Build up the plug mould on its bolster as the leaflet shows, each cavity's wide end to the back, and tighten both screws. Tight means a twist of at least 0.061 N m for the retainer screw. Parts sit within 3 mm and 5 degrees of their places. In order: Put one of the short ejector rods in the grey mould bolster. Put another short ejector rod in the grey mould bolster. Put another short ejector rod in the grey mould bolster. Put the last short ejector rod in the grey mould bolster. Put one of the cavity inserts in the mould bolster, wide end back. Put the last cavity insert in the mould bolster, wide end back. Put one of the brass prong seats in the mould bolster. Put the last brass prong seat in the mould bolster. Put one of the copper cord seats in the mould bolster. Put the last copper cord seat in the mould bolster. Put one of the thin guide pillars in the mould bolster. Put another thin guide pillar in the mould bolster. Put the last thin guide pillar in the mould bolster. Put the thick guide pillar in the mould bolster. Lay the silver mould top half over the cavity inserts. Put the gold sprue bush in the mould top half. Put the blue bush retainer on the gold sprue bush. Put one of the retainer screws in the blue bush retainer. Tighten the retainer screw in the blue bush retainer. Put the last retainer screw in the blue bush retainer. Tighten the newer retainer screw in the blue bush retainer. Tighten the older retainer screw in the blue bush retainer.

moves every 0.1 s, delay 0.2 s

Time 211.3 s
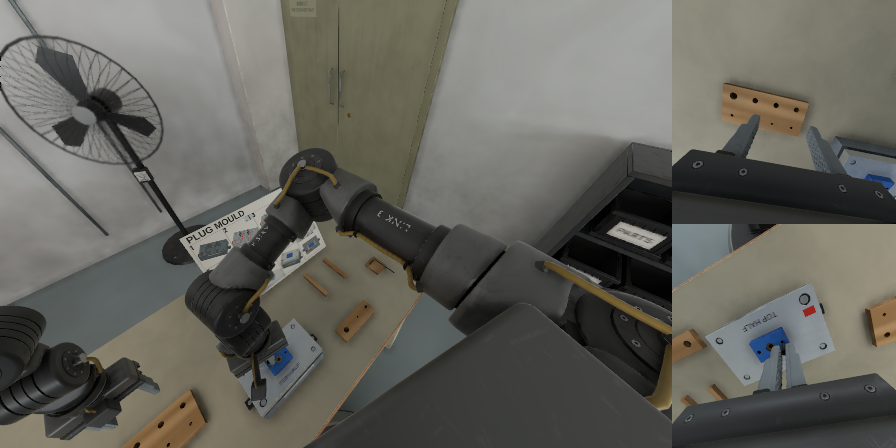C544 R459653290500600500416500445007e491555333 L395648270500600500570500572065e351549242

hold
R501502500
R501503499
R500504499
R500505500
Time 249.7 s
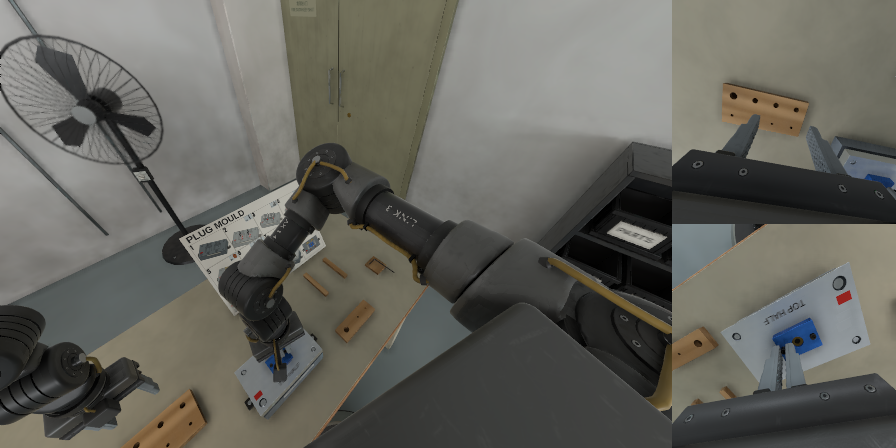C544 R467658298500600500414501448007e498556338 L395648270500600500570500572065e351549242

R500501499500525500500
R500501499500550500500
R500501499499562500500
R500501499500562501500
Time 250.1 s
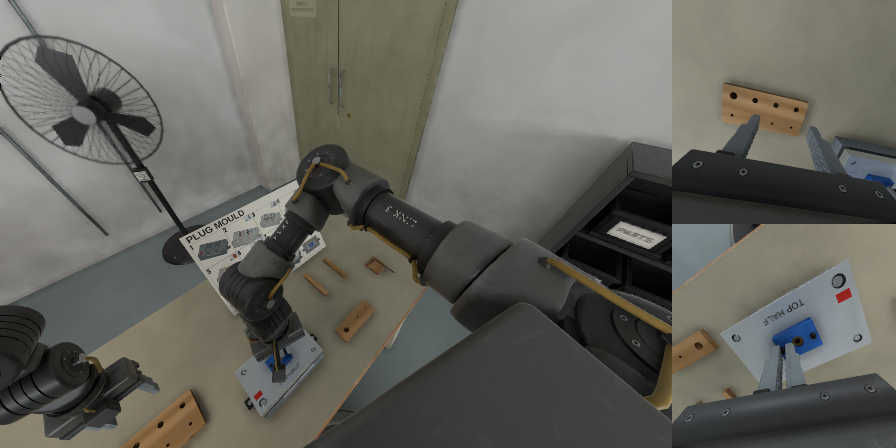C544 R467658298501600501405501469007e499558339 L395648270500600500570500572065e351549242

R500501499500562501500
R500501499500563500500
R500501499500563500500e503508501
R500501499500562500500e498496499
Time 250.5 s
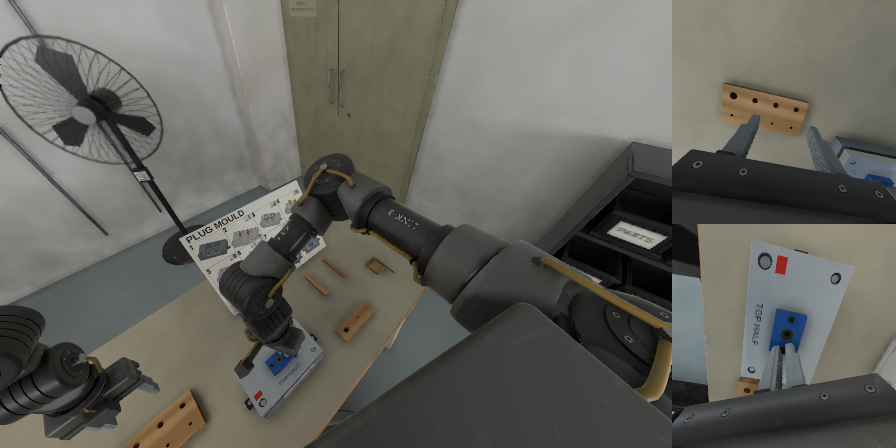C544 R467658298500600500416500554007e501563340 L395648270500600500570500572065e351549242

R500501499500562500500
R500501499500563500500
R500501500500562500500e500499500
R500501500500562500500
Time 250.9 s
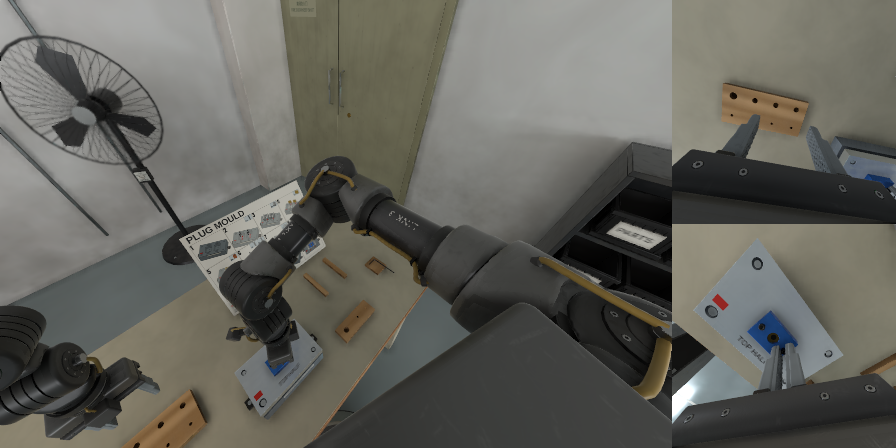C544 R467659298501600500489500599007e502564340 L395648270500600500570500572065e351549242

R500501500501562500500e501504500
R500501500501563500500e498498499
R500501500500563500500
R500501500500563500500e501504500
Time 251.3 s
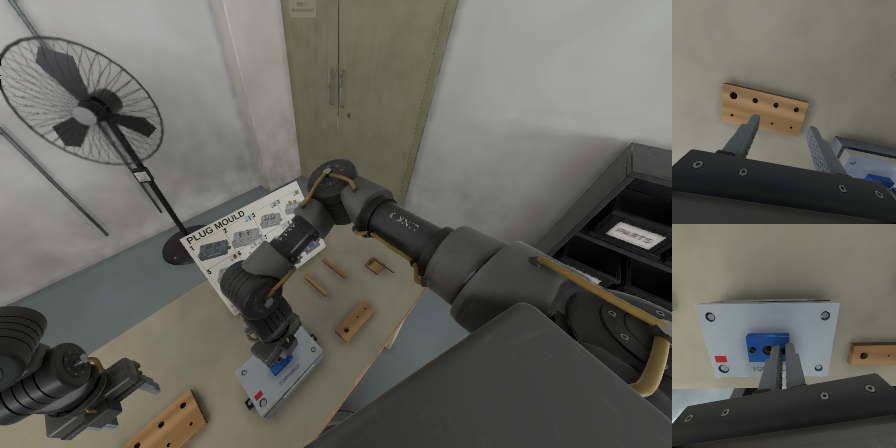C544 R467659298500600500571500571007e501564340 L395649270500600500570500572065e351549242

R500501500500563500500e499500499
R500501500500562500500e498496499
R500501500500561500500
R500501500500563500500e501503500
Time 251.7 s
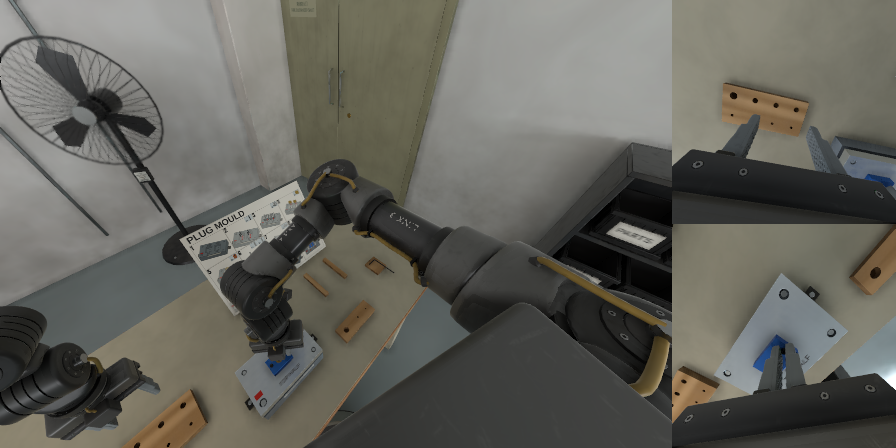C544 R467659298500600500599500488007e501563340 L395648270500600500570500572065e351549242

R500501500500563500500e499500499
R500501500500563500500
R500501500500563500500e500501500
R500501500500562500500e498497499
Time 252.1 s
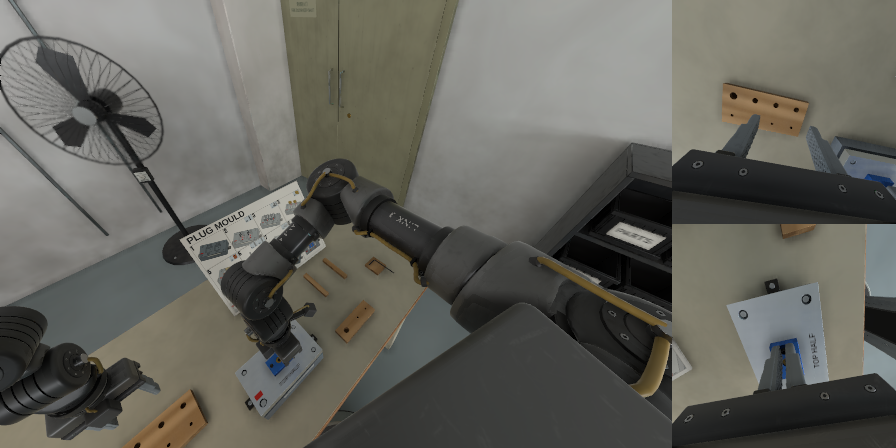C544 R467659298500600500553500415007e502564340 L395649270500600500570500572065e351549242

R500501500500562500500
R500501500500554500510
R500501500500513500507e500501500
R500501499500467500500
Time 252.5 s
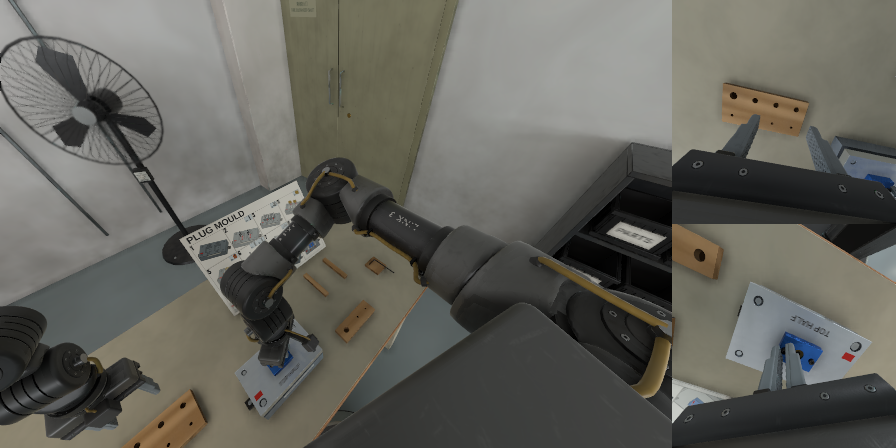C544 R467659298500600500468500405007e502565340 L395648270500600500570500572065e351549242

R500500499500442500500
R500499500500438500500e496487499
R500500500500438500500
R501501500500437500500
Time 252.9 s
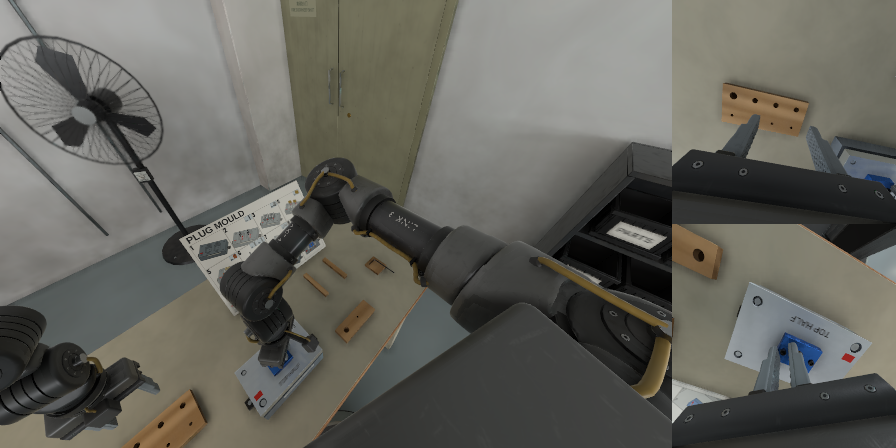C544 R467659298500600500512500401014e500561340 L395648270500600500570500572065e351549242

R501500500500438500500e495488497
R500500500500438500500
R500500500500438500500
R500500500500438500500e495488496 Le500501500
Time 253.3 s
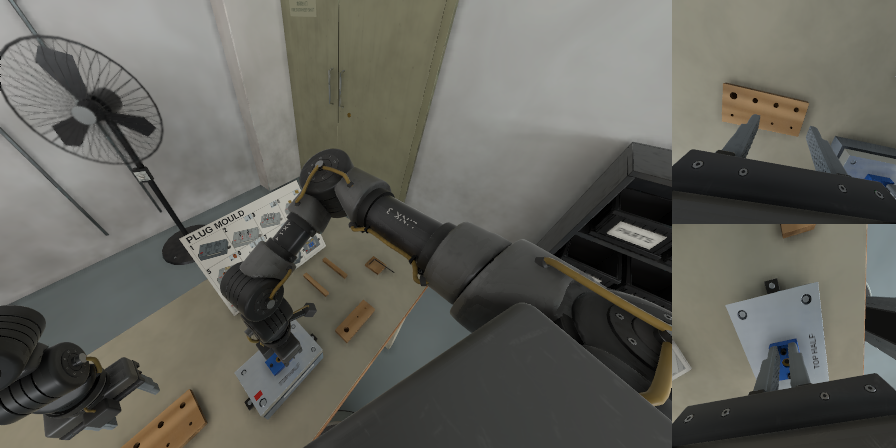C544 R467659298500600500585500447014e498556338 L395648270500600500570500572065e351549242

R500500500500438500500
R500499500500438500500e500498500 Le500500500
R501500500499438500500
R501500500499438500500
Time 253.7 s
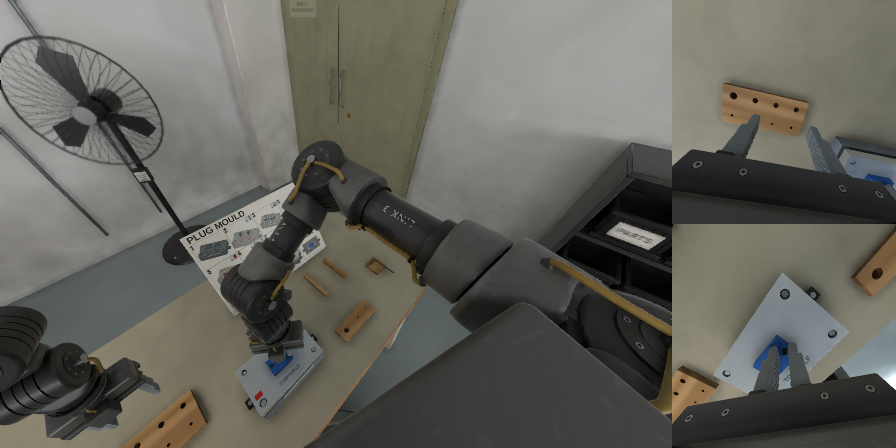C544 R467660298500600500594500533014e496554337 L395649270500600500570500572065e351550242

R500500501500438500500e500501500 Le500500500
R500499500500438500500
R500500500500438500500e502504501 Le500499500
R500500500500438500500
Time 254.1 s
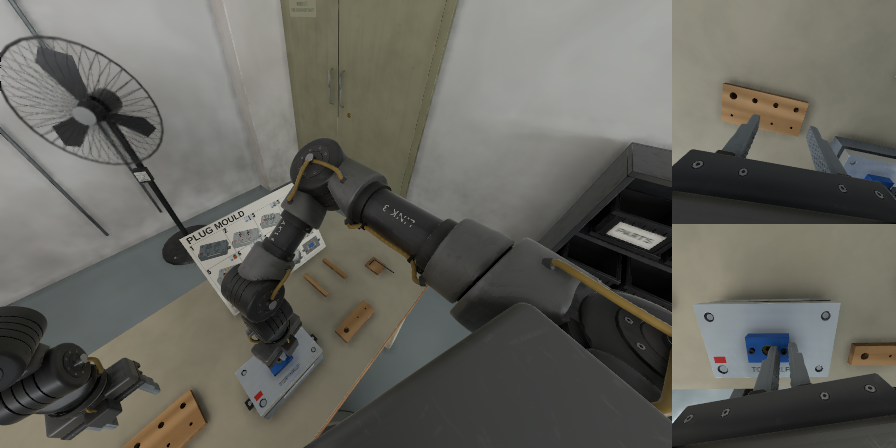C544 R467659298501600500533500594014e496553337 L395648270500600500570500572065e351549242

R500500500500438500500
R500500500500439500500e502501501 Le500500500
R500500499499438500500
R501500500499437500500e501500502
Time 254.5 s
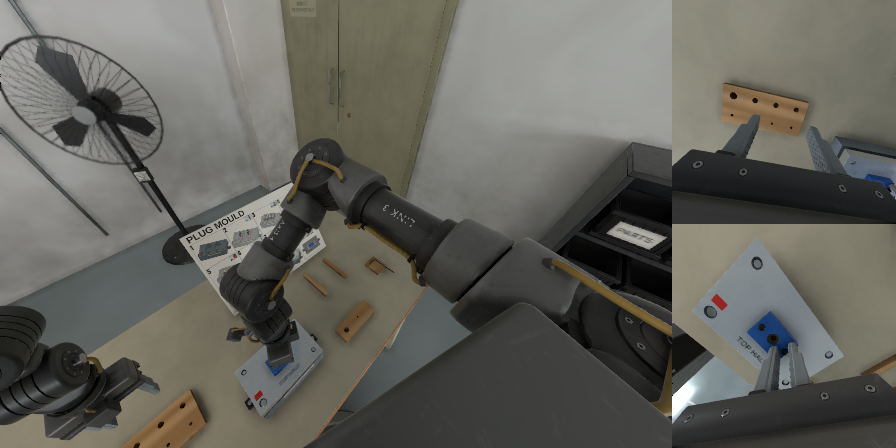C544 R467659298501600500448500585014e496553337 L395648270500600500570500572065e351549242

R501500501500437500500e502502502 Le500501500
R500500500500438500500
R500500499500439500500
R500500500500445500486
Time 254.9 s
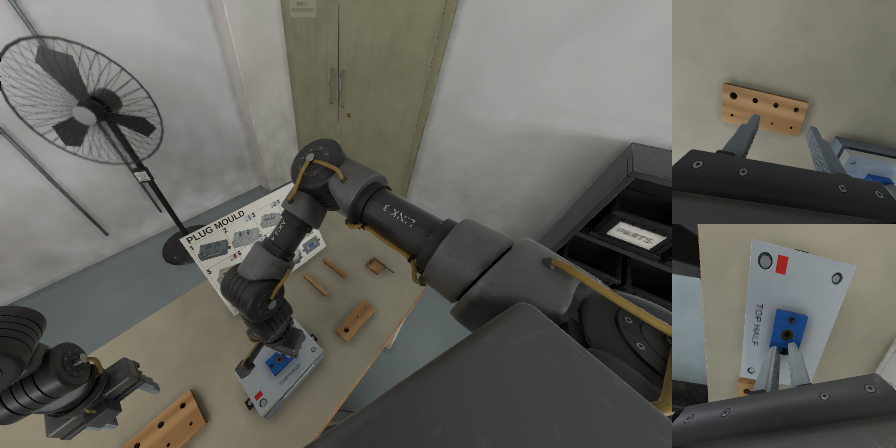C544 R467659298500600500401500513014e496553337 L395648270500600500570500572065e351549242

R500500500500487500500
R500500500500532500500
R500500500500557500500
R500500500500562500500
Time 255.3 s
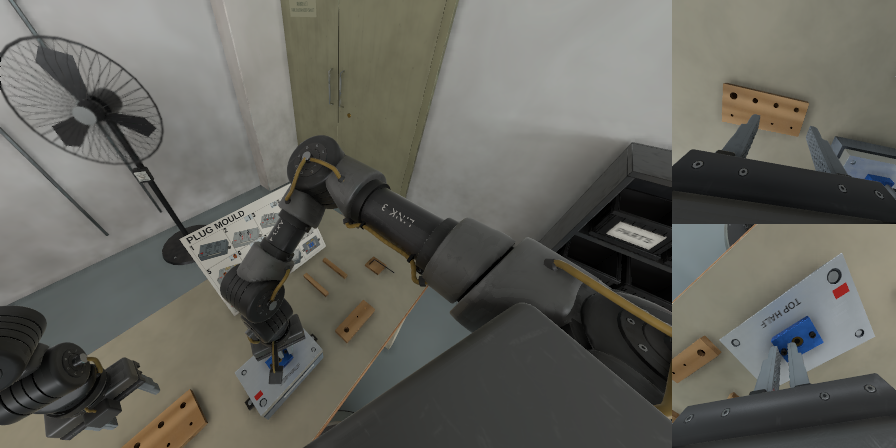C544 R467659298500600500405501470008e496553337 L395648270500600500570500572065e351549242

R500500500500563500500
R500500500500563500500e506511504
R500499500500562501500
R500499500500562501500
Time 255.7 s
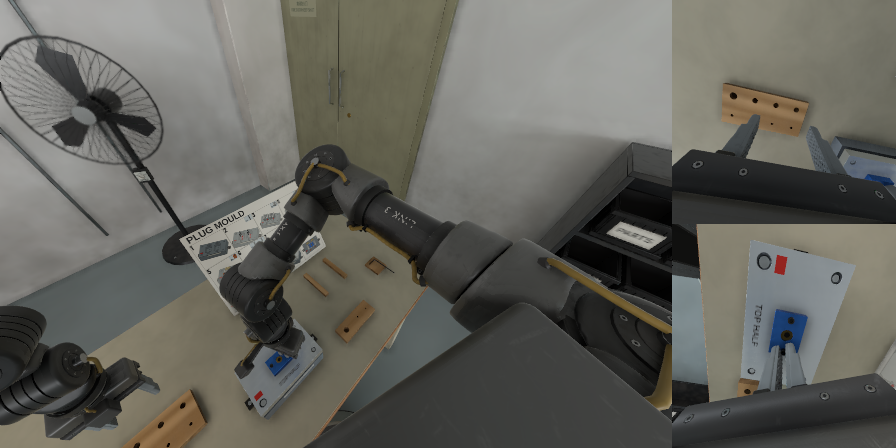C544 R467659298501600500416501554007e499558339 L395648270500600500570500572065e351549242

R500499500500561500500
R500499500500562500500
R500499500501562500500e503509501
R500499499501563500500
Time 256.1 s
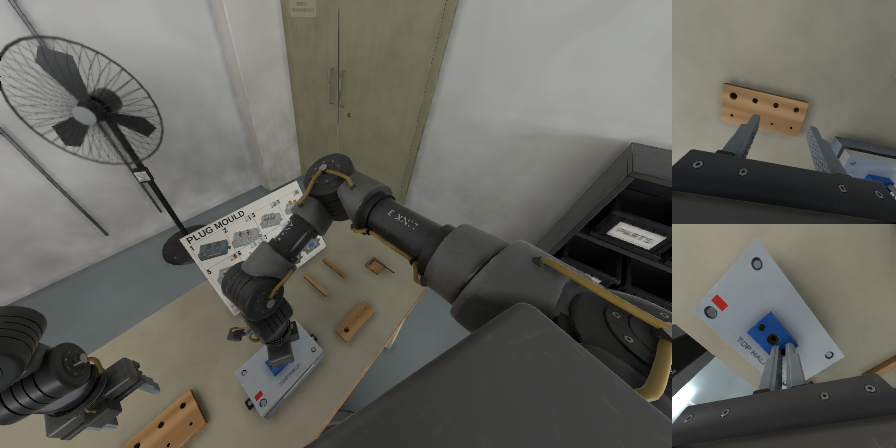C544 R467660298500600499489501599007e501563340 L395648270500600500570500572065e351549242

R500499499500562500500e498497499
R500499499500562500500
R500499499500562500500e501500501
R500499499500562500500e499496500
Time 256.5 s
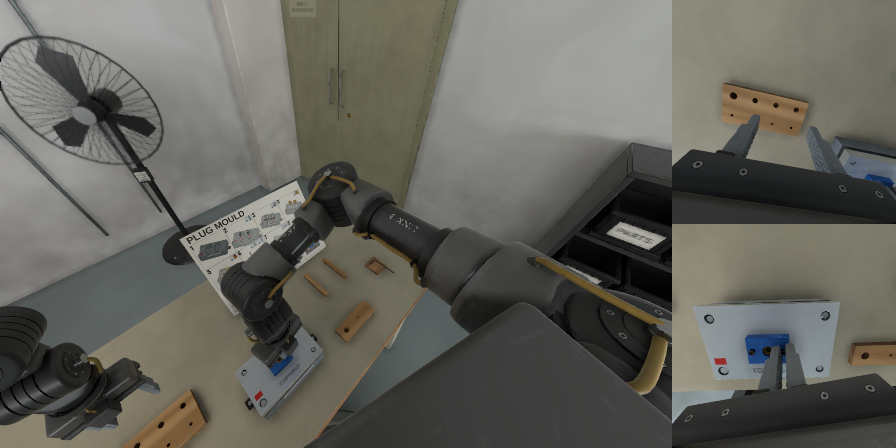C544 R467659298500600500571500570007e501564340 L395648270500600500570500572065e351549242

R500499499500561500500e499496500
R500499499500562500500
R500499499500562500500e500500500
R500499499500562500500e499497500
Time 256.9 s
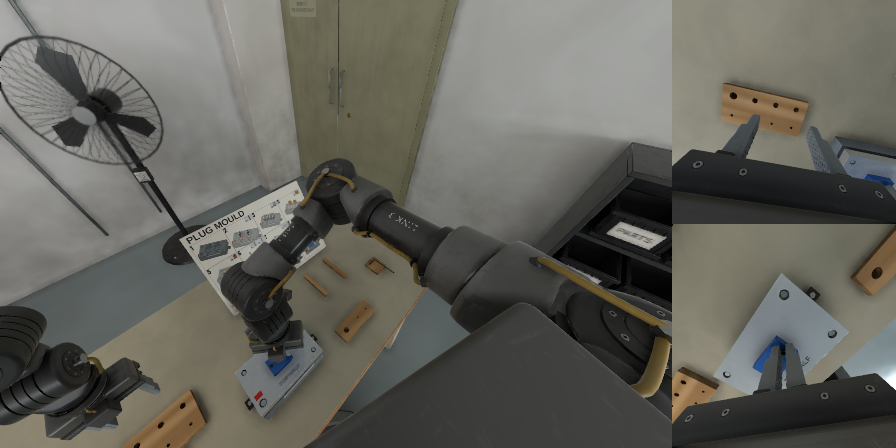C544 R467660298500600500599500488007e502565340 L395648270500600500570500572065e351549242

R500499499500562500500
R500499499500562500500e499496500
R500499499500562500500e499495500
R500499499500563500500
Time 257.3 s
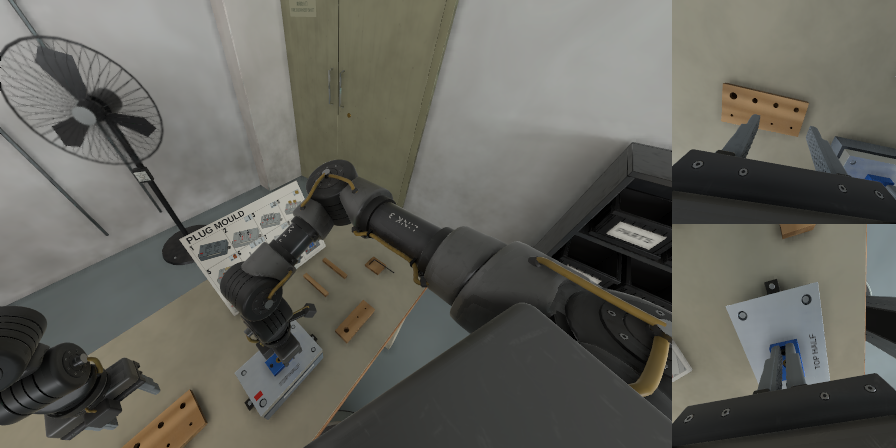C544 R467659298500600500553500415007e501564340 L395648270500600500570500572065e351549242

R500499499500562500500e505507503
R500499499500558500500
R500499499500538500500
R500499500500515501500
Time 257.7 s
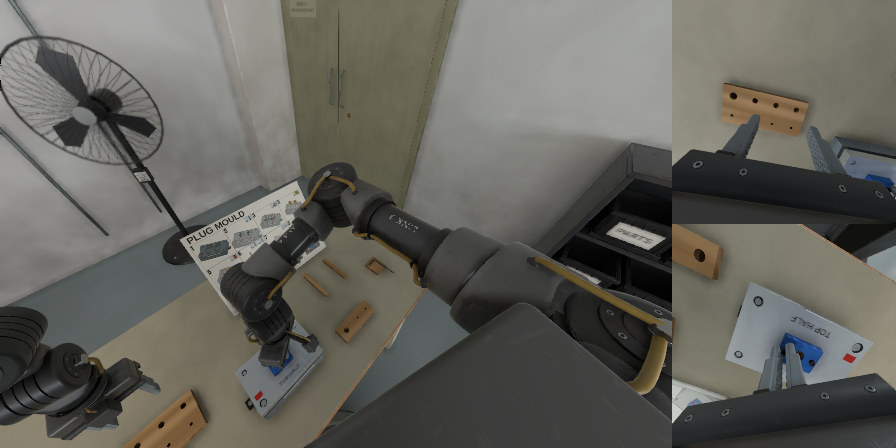C544 R467660298501600500468500405007e502566340 L395649270500600500570500572065e351549242

hold
R500499500500500500500
hold
hold
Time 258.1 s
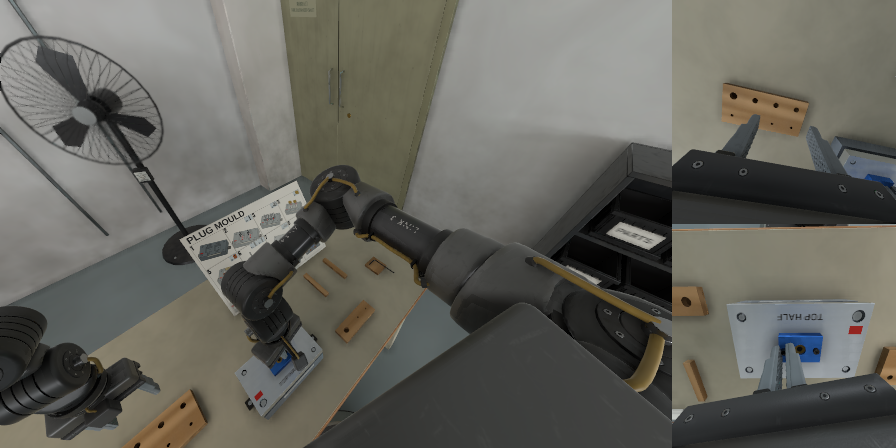C544 R467660298500600500447500415007e503567340 L395649270500600500570500572065e351549242

R500499499500475500510
R500499499500450500507
R500499500500438500500e495486499
R501500500500438500500
R500499500500438500500
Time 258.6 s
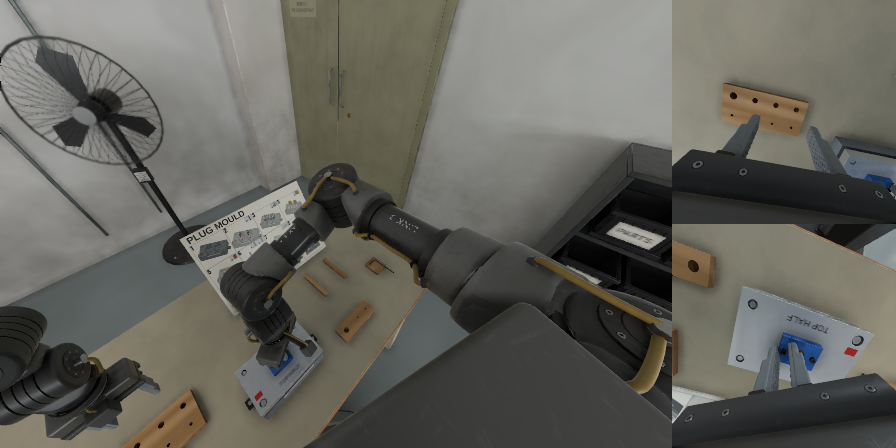C544 R467660298500600500501500400014e501564340 L395649270500600500570500572065e351549242

R500499500499439500500
R501499501500438500500e496488498
R500500500500438500500
R500500500500438500500e493485496
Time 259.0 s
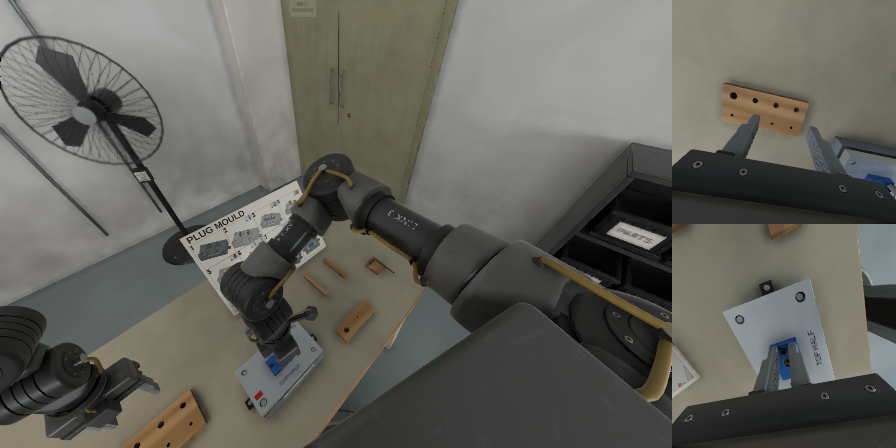C544 R467659298500600500578500438014e500560339 L395649270500600500570500572065e351549242

R500500500500438500500
R500499500500438500500
R500499500500437500500
R501500500499438500500e498495499
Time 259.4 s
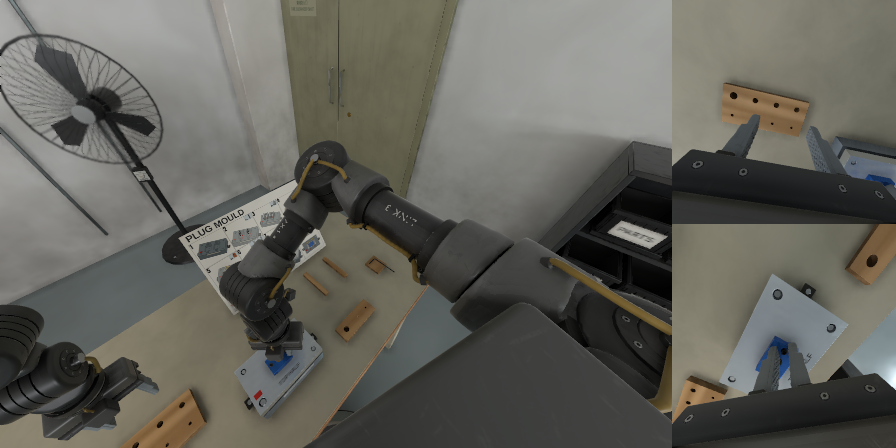C544 R467658298500600500598500522014e497553338 L395647270500600500570500572065e351548242

R501500500500437500500e500498501
R500500500500437500500
R500500500500437500500e502503501 Le500501500
R500499500499438500500
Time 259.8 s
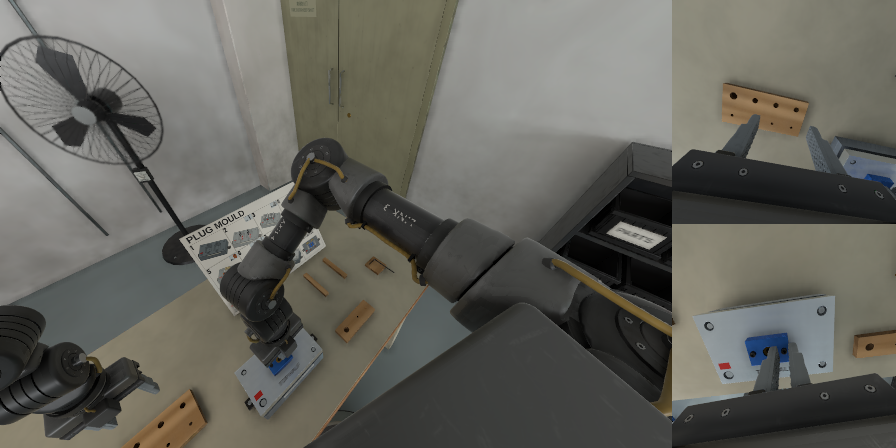C544 R467659298500600500544500590014e496552337 L395648270500600500570500572065e351549242

R500500500499437500500e500499501
R501500500500437500500e500500501
R500500500500438500500
R500500500500439500500e499499500
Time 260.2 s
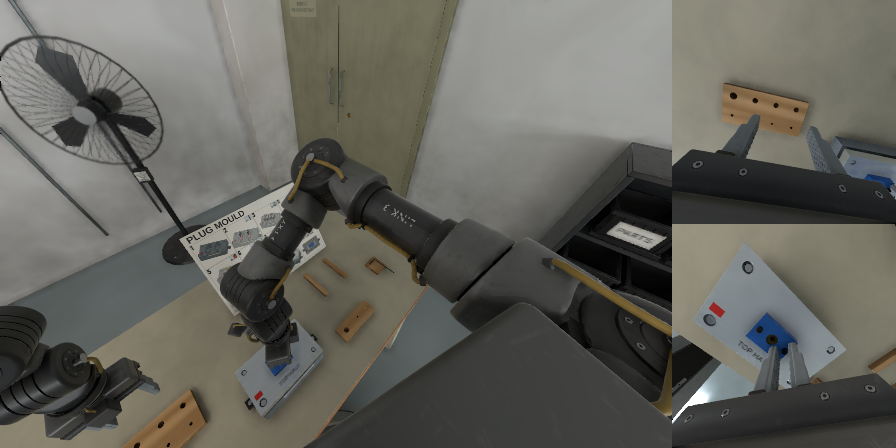C544 R467659298501600500457500590014e496553337 L395648270500600500570500572065e351549242

R500499500500438500500e501500502
R500500500499437500500
R500500500499438500500e501502502
R500500500500438500500
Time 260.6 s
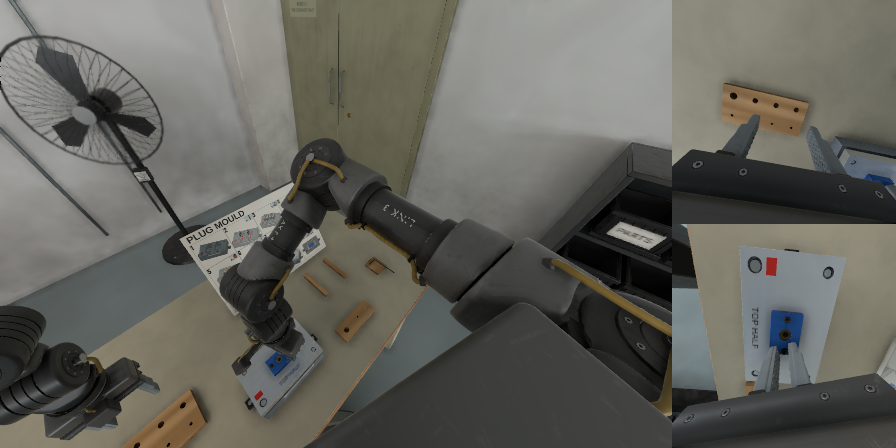C544 R467659298501600500403501523014e496552337 L395648270500600500570500572065e351549242

R500500500500446500486
R500500500500487500500
R500500500500533500500
R501500500500557500500
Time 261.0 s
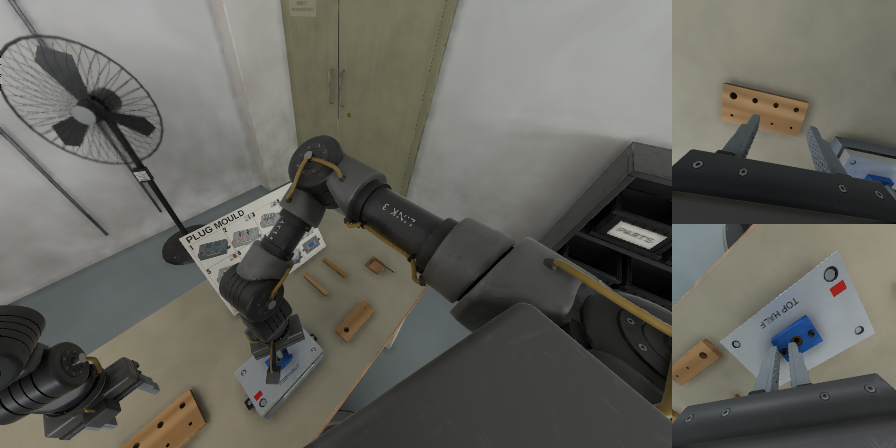C544 R467659298500600500407500462013e496551337 L395648270500600500570500572065e351549242

R500500500500562500500
R500500500500562500500
R500500500500562500500
R500500500501562500500
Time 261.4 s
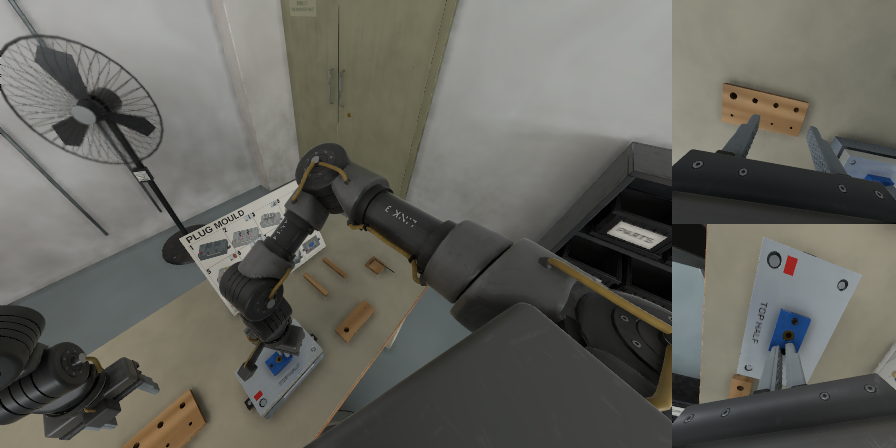C544 R467659298501600500410501544007e499557338 L395648270500600500570500572065e351549242

R500500500501562500500
R501500500500562500500
R501500499500562500500
R501500499500562500500e501502500
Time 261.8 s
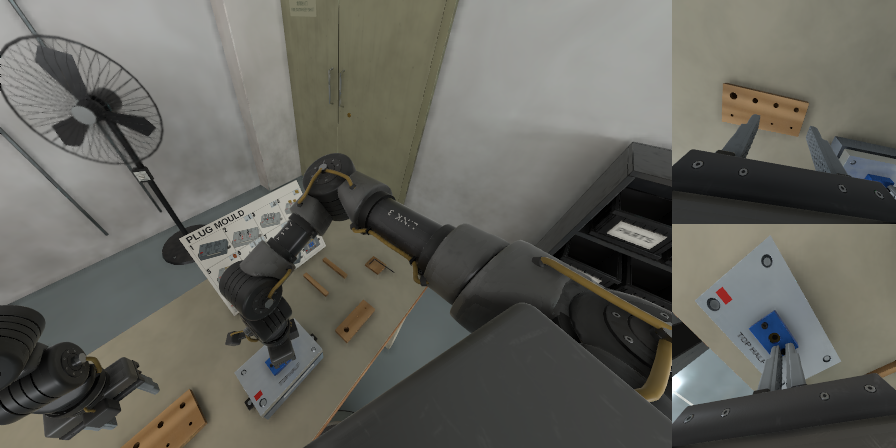C544 R467659298501600500479500598007e501562340 L395648270500600500570500572065e351549242

R501500499501562500500e498496499
R501500499501562500500
R501500499500562500500e501504500
R500500499499562500500e498496499
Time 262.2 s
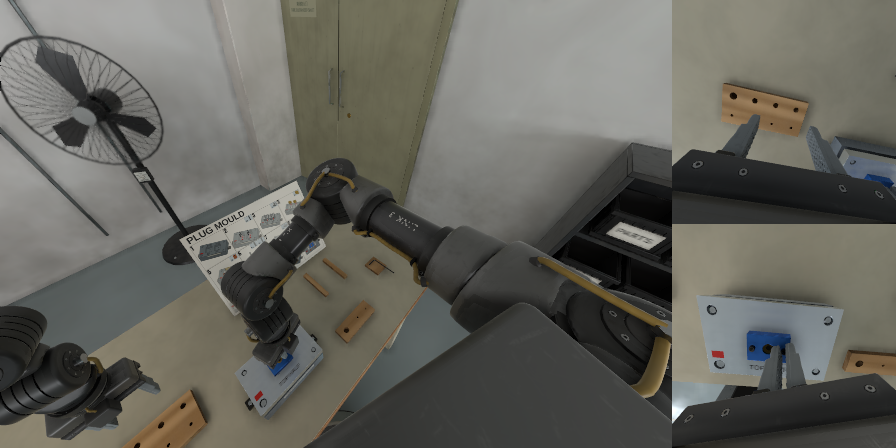C544 R467660298500600500563500578007e502564340 L395649270500600500570500572065e351550242

R500499499500562500500
R500499499500562500500e501504500
R500499499500562500500e499497500
R500499499500562500500
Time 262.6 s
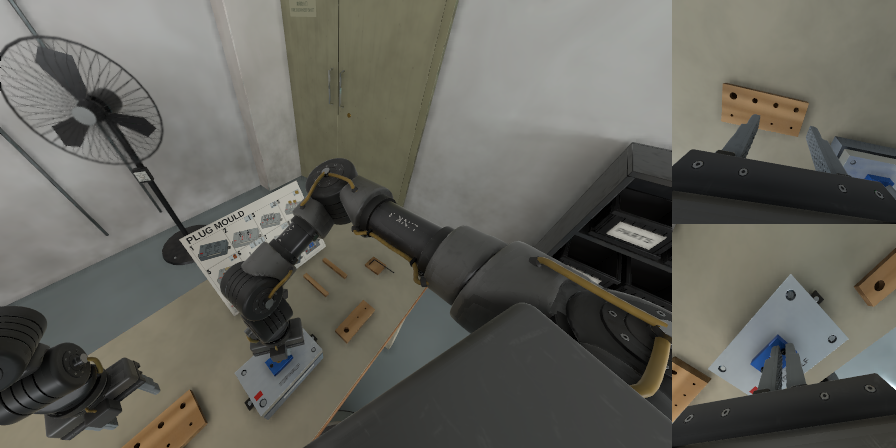C544 R467659298500600500600500499007e501564340 L395648270500600500570500572065e351550242

R500499499500562500500e502503501
R500499499500562500500e499496500
R500499499500562500500
R500499499500562500500e502504501
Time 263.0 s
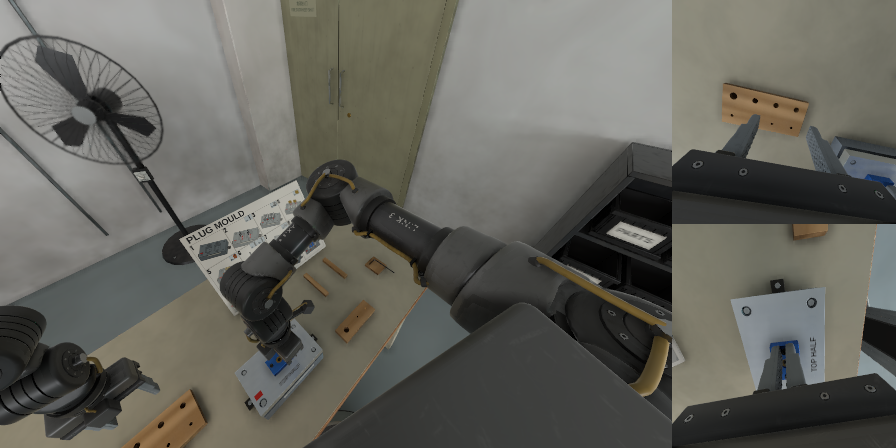C544 R467659298501600500563500422007e501563340 L395648270500600500570500572065e351550242

R500499499500563500500e502502501
R500499499500562501500e500497500
R500499499500554501510
R500499500500512500507
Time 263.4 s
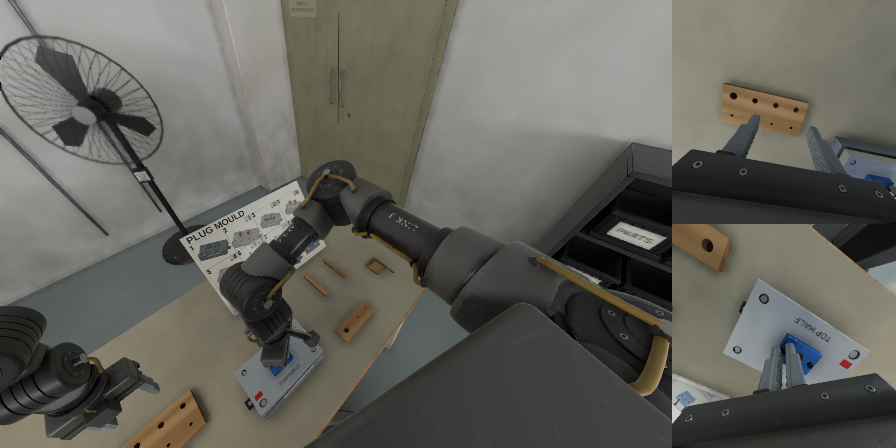C544 R467660298501600500478500402007e501564340 L395649270500600500570500572065e351550242

R500499500500467500500e497492499
R500500500500443500500
R501500500500438500500
R500500500500438500500e495487498
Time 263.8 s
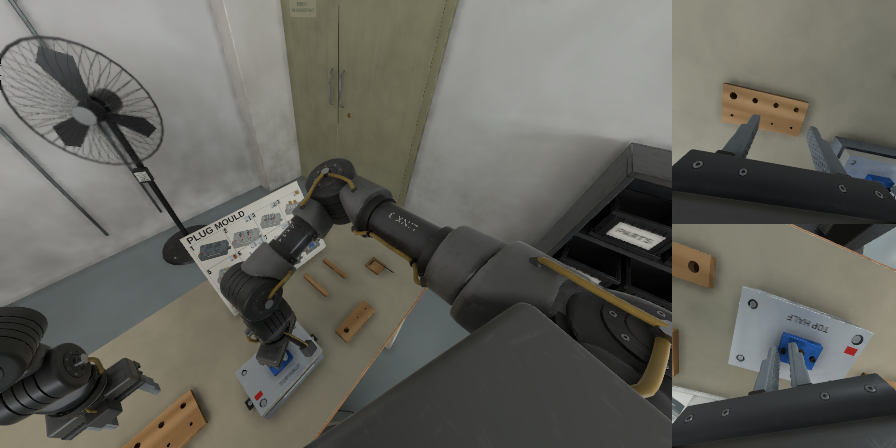C544 R467659298500600500501500400014e500562340 L395649270500600500570500572065e351550242

R500500500499438500500
R500499501500437500500
R500499500500438500500e494488496 Le500501500
R500500500500437500500
